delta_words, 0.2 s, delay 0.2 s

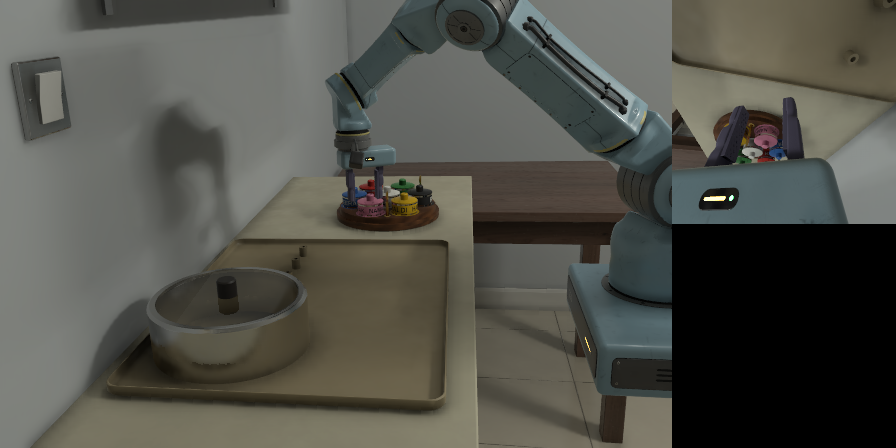R 18 342 1257, -1 100 -1, -97 -1 -26, 42. Base. Camera 457, -2 30 95, 100 5 0

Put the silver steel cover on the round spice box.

R left 45 up 5 near 92 ccw 15 B500500500
